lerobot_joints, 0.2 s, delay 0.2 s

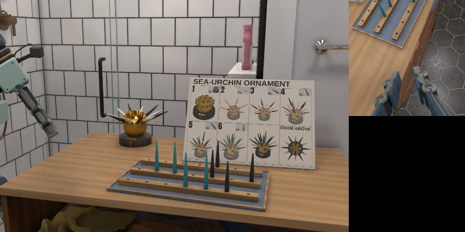R joints 40 38 -33 85 54 70 -109, 424 -444 196, 47 15 -87, 32 -95 1, 26. Torso joints 374. Base. Camera 675 -1345 425, 6 97 -22, 100 -6 0
{"j1.pos": 39.6, "j2.pos": 37.8, "j3.pos": -33.2, "j4.pos": 85.0, "j5.pos": 53.7, "j6.pos": 69.6, "j7.pos": -108.7, "grip.pos": 19, "t1.pos": 374.1, "forward.pos": 0.0, "left.pos": 0.0, "turn_left.pos": 0.0}

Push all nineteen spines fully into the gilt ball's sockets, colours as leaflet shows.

{"j1.pos": 39.6, "j2.pos": 37.8, "j3.pos": -33.2, "j4.pos": 85.0, "j5.pos": 53.7, "j6.pos": 69.7, "j7.pos": -108.7, "grip.pos": 19, "t1.pos": 374.1, "forward.pos": -12.4, "left.pos": -20.2, "turn_left.pos": 2.5}
